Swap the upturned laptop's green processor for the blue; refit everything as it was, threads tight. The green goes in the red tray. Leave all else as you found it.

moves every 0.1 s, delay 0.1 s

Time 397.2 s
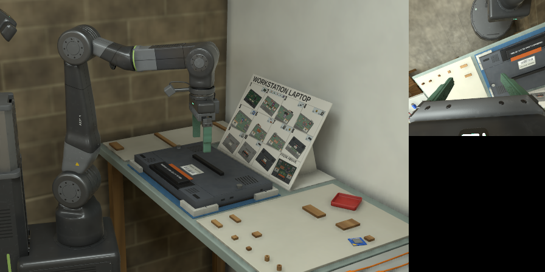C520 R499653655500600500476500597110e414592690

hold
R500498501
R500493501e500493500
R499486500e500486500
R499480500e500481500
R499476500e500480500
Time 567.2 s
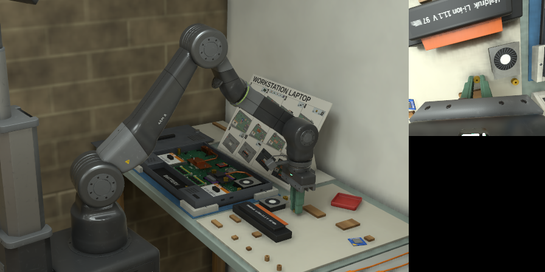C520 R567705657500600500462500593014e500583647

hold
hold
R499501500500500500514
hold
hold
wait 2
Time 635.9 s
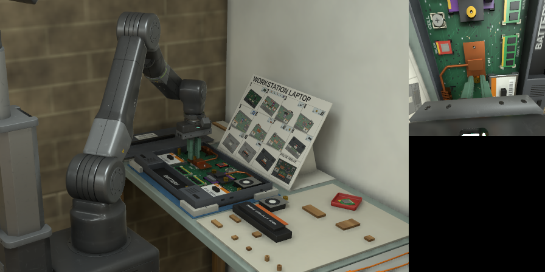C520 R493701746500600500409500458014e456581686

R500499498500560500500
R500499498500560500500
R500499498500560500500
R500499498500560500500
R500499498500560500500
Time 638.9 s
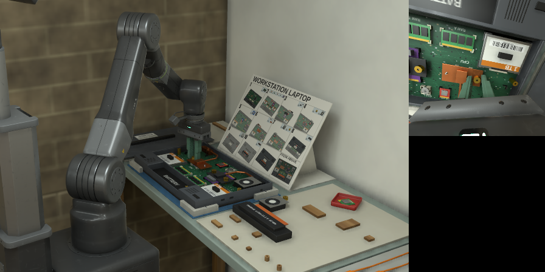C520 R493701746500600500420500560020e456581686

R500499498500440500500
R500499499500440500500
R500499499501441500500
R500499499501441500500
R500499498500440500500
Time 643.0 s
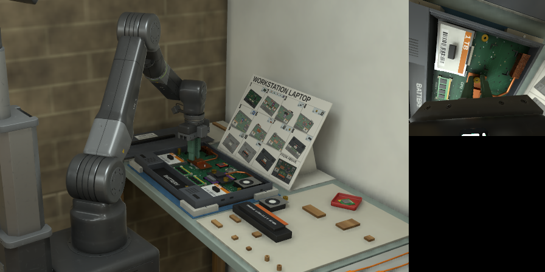C520 R493701746500600500572500570014e456582686

R499499499500556500510
R500499499500535500506
hold
R500499499501502500500
hold
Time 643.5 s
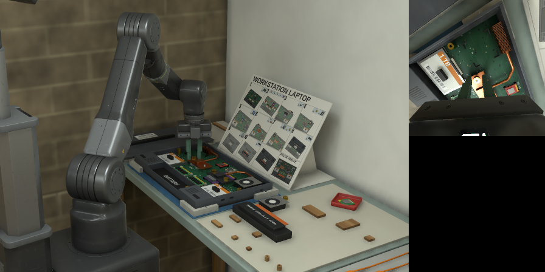C520 R493701746500600500599500513023e456582686

hold
R500499499500495500500
R500499499500475500500
R499499498500453500500
R499499498500442500500
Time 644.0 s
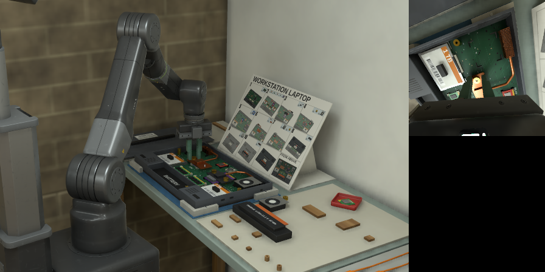C520 R493701746500600500593500537020e456582686

R500499499500440500500
R500499499500440500500
R500499499500440500500
R500499499500440500500
R500499499500440500500
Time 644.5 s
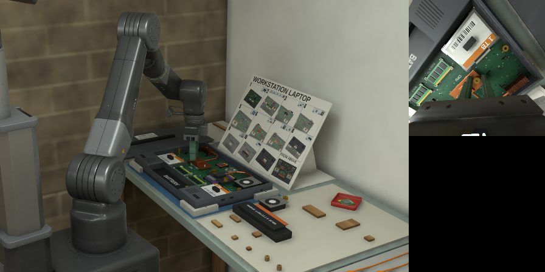C520 R493701746500600500508500600020e456582686

R500499498500440500500
R500499498500440500500
R500499499500440500500
R500499499500440500500
R500499499500440500500
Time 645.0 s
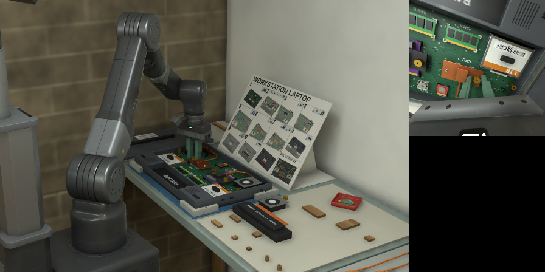C520 R493701746500600500420500560020e456582686

R500499498500441500500
R499499499500441500500
R499499499500440500500
R500499499500440500500
R500499498501440500500
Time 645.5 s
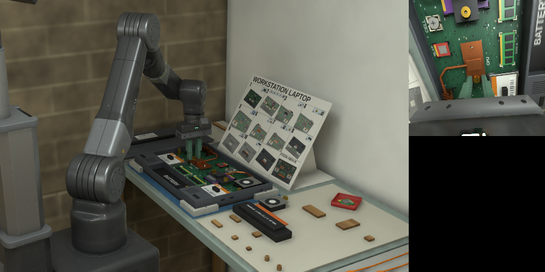C520 R493701746500600500417500444020e456582686

R500499498501440500500
R500499499500440500500
R500499499500440500500
R500499499500440500500
R500499498501440500500
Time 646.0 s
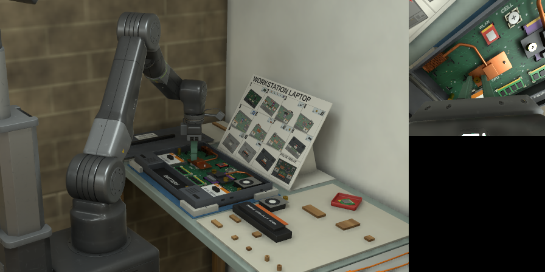C520 R493701746500600500503500400020e456582686

R500499499501444500479
R500499499500465500500
R500499499500487500500
hold
hold
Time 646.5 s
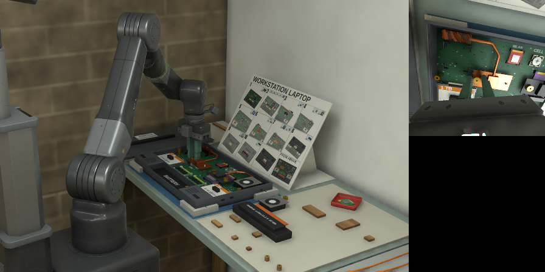C520 R493701746500600500571500430020e456582686

hold
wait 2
R500499498500525500500
R500499498500550500500
R500499498500559500500
R499499499500560500500
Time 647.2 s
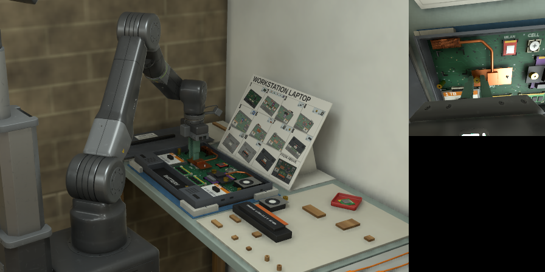C520 R493701746500600500542500409014e456581686

R499499499500560500500
R499499499500560500500
R500499499500560500500
R500499499500560500500
R500499499500560500500
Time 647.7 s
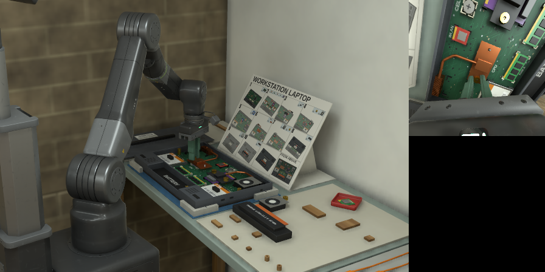C520 R493701746500600500445500416014e456581686

R500499499500560500500
R500499499500560501500
R500498499500560501500
R500498499500560500500
R500498499500560500500
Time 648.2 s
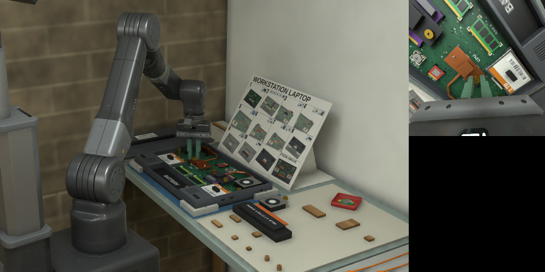C520 R493701746500600500403500524014e456582686

R500498499500560500500
R500497499500560500500
R500497499500560500500
R500497499500560500500
R500497499500560500500
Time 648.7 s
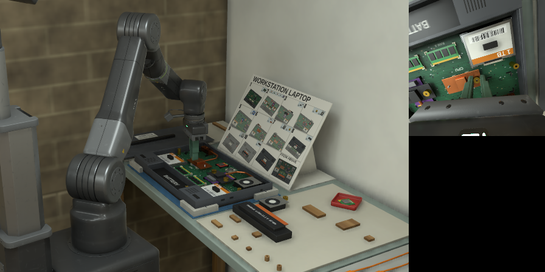C520 R493701746500600500468500595014e456582686

R500497499500560500500
R500497499500560500500
R500498499500561500500
R500498499500561500500
R500498498500557500500
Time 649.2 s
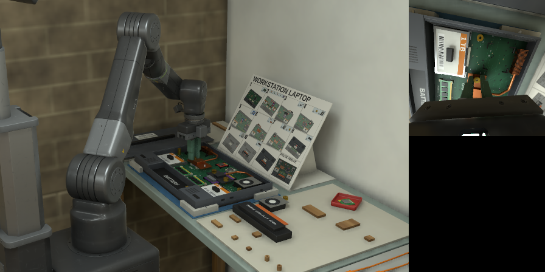C520 R493701746500600500578501562015e456582686

R500498498500536499500
R500498498500513499500
R500498499500503500500
hold
R500498499500501500510
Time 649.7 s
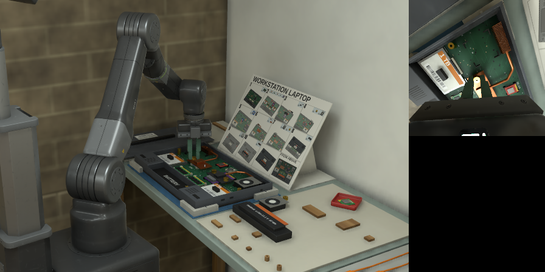C520 R493701746500600500599500513014e456581686

R500498499501500500506
hold
hold
hold
hold
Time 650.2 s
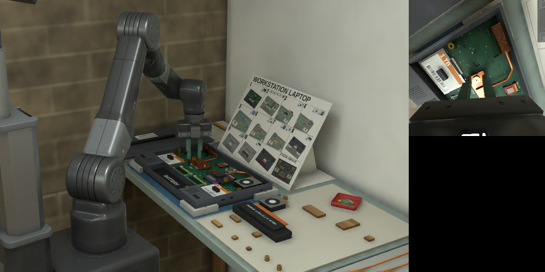C520 R493700746500600500599500513021e456581686

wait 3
R500489498
R502479496500498500508
R512475487500490500500
R523479477500481500500
R532486469500474500500
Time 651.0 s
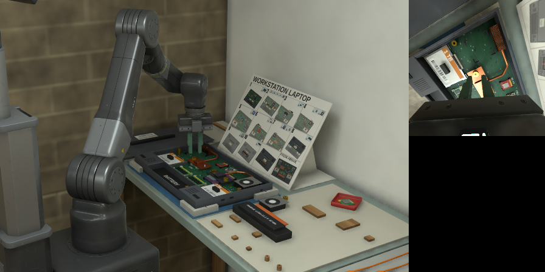C520 R495694744500600500598500519020e455578682

R536492465500471500500
R537496463500470500500
R537499463499469500500
R537499463499468499500
R538499463500468499500
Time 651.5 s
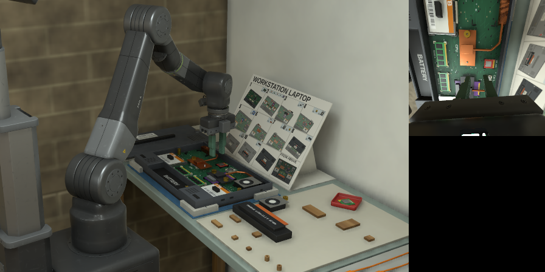C520 R512690728499600501579500562028e464574672

R537499463500469500500
R537500463500469500500
R537500464500469500500
R537499464500469499500
R537499464500468499500
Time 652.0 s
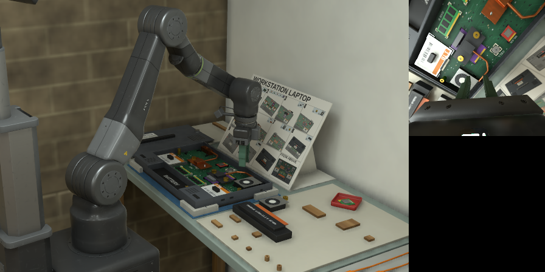C520 R535690706499600501526500597028e474574664

R537499464499468499500
R537502464499469499500
R536505465500470500500
R530509470500474500500
R523513476500480499500
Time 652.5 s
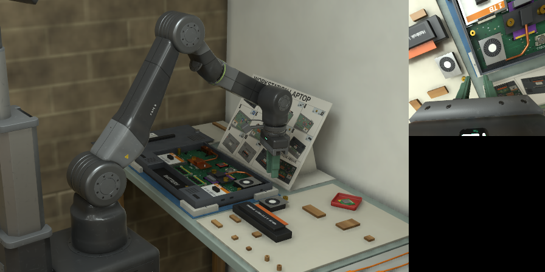C520 R555691687500600500468499595028e486577657

R514514485499487499500
R507512492499493500500
R503509498500497500500
R501506499
R499503499
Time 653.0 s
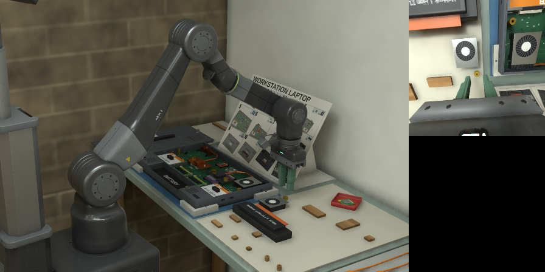C520 R562698680499600500448500585028e493582656

hold
hold
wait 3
R498499501
hold
hold
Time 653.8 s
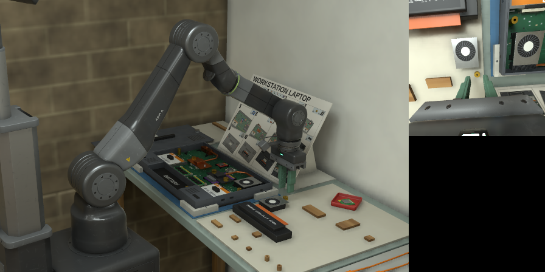C520 R562699680500600500448500586028e493582657

hold
R499508500
R499516500
R500516500
R499511499
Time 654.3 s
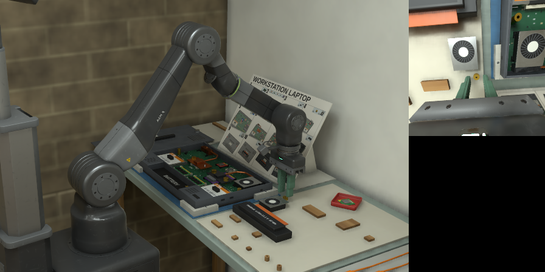C520 R562703680499600500448500586028e495584658

R499507499
R499504500
hold
R499500499
R499499499500500500472
hold
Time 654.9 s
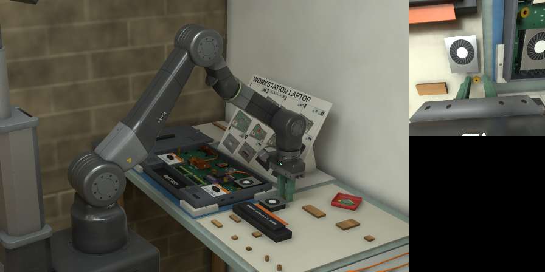C520 R562706680500600500448500585028e497586659

hold
hold
hold
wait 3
R499488500
R497476501500497499500
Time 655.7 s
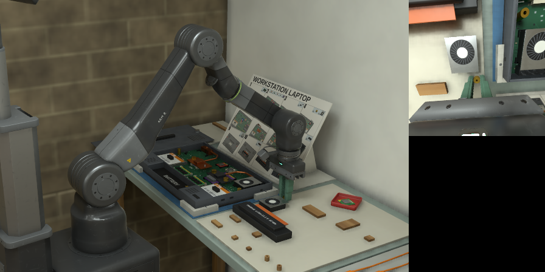C520 R562706680499600500448500586014e497585659

R491467507500487499500
R483466513500475500500
R476473519500465500500
R472483522500459500500
R471490524500456500500
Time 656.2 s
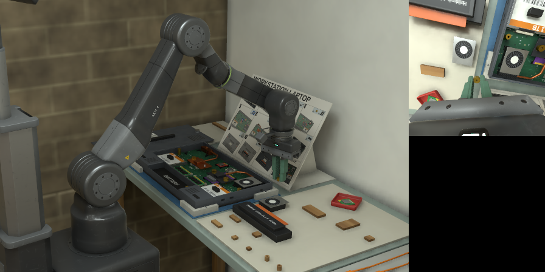C520 R558692684500600500428500569014e487577657

R471494523500455501500
R471497523500455500500
R470499523500455500500
R470499523500455500500
R471500523500456500500
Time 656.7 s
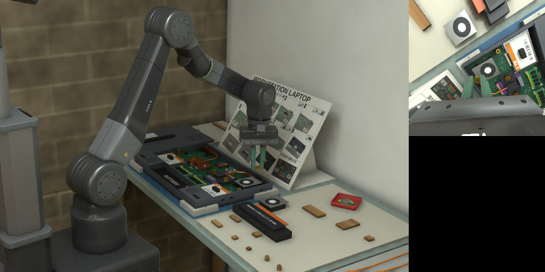C520 R541689698500600500401500485014e477574661

R471500523500456500500
R471499523500455500500
R471499523500455501500
R471499523501455501500
R471499523501456500500
